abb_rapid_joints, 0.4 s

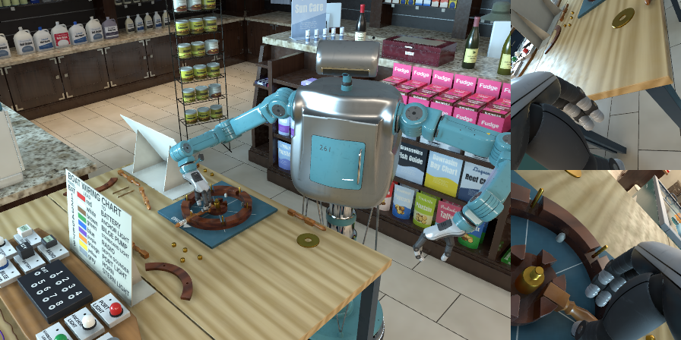R joints -10 56 22 97 92 -82 -70, 348 -453 63, 3 -1 -100, 45 89 0, 30, tips 15 24 124, 21 69 125, 4 69 125. L joints 52 81 -59 98 117 -63 -70, 400 380 117, 1 0 -100, -27 96 -1, 49, tips 16 -15 124, 22 -78 125, 4 -79 125. Torso joints 363. Base. Camera 1591 383 991, -80 -39 -47, -42 90 -3
T_ROB_R: MoveAbsJ [-10.3,56.1,21.6,96.8,92.0,-81.6,-70.2], vmax, fine, tool0;
T_ROB_R: g_MoveTo 30.4;
T_ROB_R: Set_thumb [15.1,24.1,124.3];
T_ROB_R: Set_index [21.2,69.4,125.3];
T_ROB_R: Set_middle [3.9,69.5,124.9];
T_ROB_L: MoveAbsJ [52.0,80.8,-58.5,98.1,117.3,-62.6,-70.1], vmax, fine, tool0;
T_ROB_L: g_MoveTo 48.6;
T_ROB_L: Set_thumb [15.6,-14.9,124.3];
T_ROB_L: Set_index [21.5,-78.1,125.5];
T_ROB_L: Set_middle [4.4,-78.8,125.2];
Set_torso [362.8];
Set_base [0.0,0.0,0.0];

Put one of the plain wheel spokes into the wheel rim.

T_ROB_R: MoveAbsJ [-20.1,53.0,35.2,108.9,87.2,-79.2,-49.3], vmax, fine, tool0;
T_ROB_R: g_MoveTo 30.5;
T_ROB_R: Set_thumb [14.9,23.8,124.3];
T_ROB_R: Set_index [21.2,68.9,125.3];
T_ROB_R: Set_middle [3.8,69.6,124.9];
T_ROB_L: MoveAbsJ [52.0,80.8,-58.5,98.1,117.3,-62.7,-70.1], vmax, fine, tool0;
T_ROB_L: g_MoveTo 48.7;
T_ROB_L: Set_thumb [15.7,-14.7,124.3];
T_ROB_L: Set_index [21.6,-78.0,125.5];
T_ROB_L: Set_middle [4.4,-78.9,125.1];
Set_base [-0.1,-0.1,0.0];
